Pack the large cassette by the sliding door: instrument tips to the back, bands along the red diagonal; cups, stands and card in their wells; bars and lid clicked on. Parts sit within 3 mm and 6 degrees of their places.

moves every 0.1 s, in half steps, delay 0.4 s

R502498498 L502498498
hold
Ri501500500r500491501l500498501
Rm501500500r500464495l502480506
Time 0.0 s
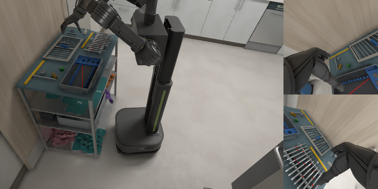C546 R442674631500600500401500487081t513490603i518589604m503590605r489590602l476588586e530664650 L411663530500600500599500513081t513510603i518411604m503410605r489410602l476412586e469604467

Ri502500500m502500500r502446473l505455497
Rr502456456l506448473
Rr502478462l504466460
hold
Rr500500495l500500487
Ri500499500r500501496l500501495 Lm500501500r500501500
Rt500506501i500491501m500494500 L508506481t500494501i500506501m500506500r500506500l500504502
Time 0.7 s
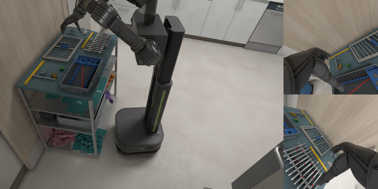C546 R442674631500600500401500487081t513490603i519589604m505590605r491537579l480544584e530664650 L411663530500600500599500513081t513510603i518411604m503410605r489410602l476412586e469604467

Rt500511501i500486501m500488500 L515514454t500489501i500511501m500512500r500512500l500509504
Rt500512501i500486501m500488500r500500499 L526526415t500489501i500513501m500512500r500512500
Rt500513500i500488500m500488500 L537538379t500488500i500511500m500512500r500512500e528496397
Rt500512500i500489500m500488500 L544548354t500488500i500511500m500512500r500512500l501507503e538500377
Rt500513500i500489500m500488500 L549554340t500488500i500511500m500512500r500512500l501511502e548510367
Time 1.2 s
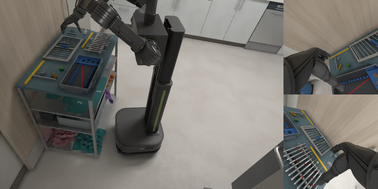C546 R442674631500600500401500487081t513491604i520586605m505589605r491534557l482533550e530664650 L411664530500600500599500513081t513509604i518412605m503412605r490412602l476413586e469604466

Rt500513500i500488500m500488500 L549556336t500488500i500511500m500512500r500512500l500516502e555522362
Rt500511500i500488500m500488500 L552558335i500503500m500502500r500505500l500509500e565534362
Rt500510500i500493500m500488500 L552558335t502473493i500513497m500506498r500504500l500506500e569564350
Rt500510500i500494500m500492500 L552558335t500499500i500503500m500502500l500501500e577600342
Rt500503500i500496500m500494500 L552558335t500492498i500507499m500505499l500502500e593624345
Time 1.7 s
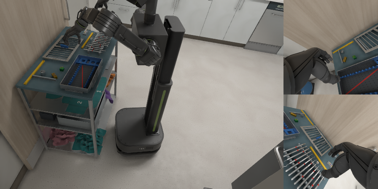C546 R442674631500600500401500486045t513510605i520566606m505569605r491534556l482533550e530664650 L417671507500600500599500513047t513491605i518432606m503431605r490431602l477426592e475604445

Rt500504500 L550560334t499511502i500497501m500501501e612638358
Rt500504499i500496499m500497499r500500499 L553566337e631644380
Rt501514496i499493498m500493497r500500498l501500499 L557572340e644648405
Rt500503499i500498499m500498499r500500499l501500500 L563582349t500503501i500498500e651640433
Rt500498501i500502501m500501501 L570592358498500498500e654624460
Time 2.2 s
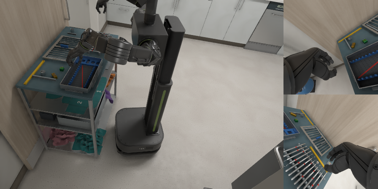C546 R442674631500600500401500486016t513525605i520553606m505554605r491534556l482533550e530664650 L427683473500600501599500513022t513476603i518442605m503439605r490439602l477437592e490618414

Ri501504501r500500501 L577604372499498496500
L582616389499498494500
Ri500501500m500501500 L587626409499498494500e618560510
L591634426500500492500e603532513
L594640445500500492500e575506512
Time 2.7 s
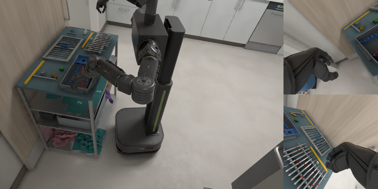C546 R442674630500600500401500486006t513531603i520549605m505549604r492534555l482533549e530664650 L439699441500600501599500513030t513482604i518439605m503440605r490439602l477438592e520647395

L597644463500500492500e543494510
L595648481500500490500e510484500
L596650496500500490500e479486494
L595652504502500490500e451496489
L596652510502500490500e433514487
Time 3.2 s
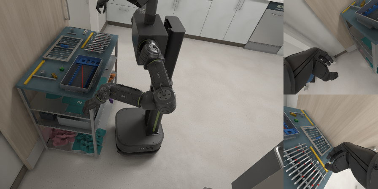C546 R443674631500600500401500487012t513527605i520551605m505551605r492534556l483533550e530664650 L457725423505600501599495513030t513482605i518439605m503440605r490439602l477438592e544659396

L595652514502502490500e422534491
L597652516502502490500e419556499
L595652514502500490500e428578507
L595652514502500490500
L595652516502500490500
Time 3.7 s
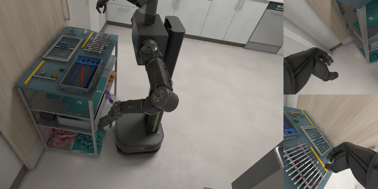C546 R443674631500600500401500487012t513527605i520551605m505552605r492534556l483533550e530664650 L476756421511599501598489514030t513482605i518439605m503440605r490439602l477438592e540657395

L597652516502500490500
L595650514502500490500
L593646514502498490500e483622558
L581628511501500492500e491610559
L565602510499500494500
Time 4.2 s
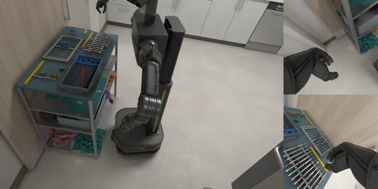C546 R442674631500600500401500487012t513527605i520551605m505552605r492534556l483533550e530664650 L495788423518598502597482513030t513482605i518439605m503440605r490439602l477438592e525673396

L544566506499500496500
L524534503
L510514500
hold
hold
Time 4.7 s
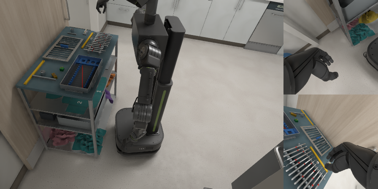C546 R443674631500600500401500487012t513527605i520551605m505552605r492534556l483533550e530664650 L513816426524597504596476513030t513482605i518439605m503440605r490439602l477438592e522697407

hold
hold
R500500498
R499504496498498500500
R498508491496494499500e496506499
R494514489494492499500e488516500
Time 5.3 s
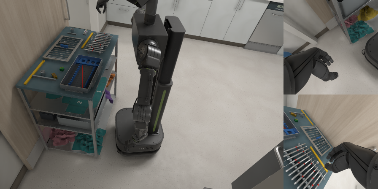C546 R443674631500600500401500487012t513527605i520551605m505552605r492534556l483533550e530664650 L516821427525597503596474513030t513482605i518439605m503440605r490439602l477438592e522701410

R491518484492488499500e486522499
R488524477490486498500e484528499
R483528470488482500500e480530498
R480532464486478499500e472530499
R478532457484474499500e466534498
R475534450484472499500e460534496
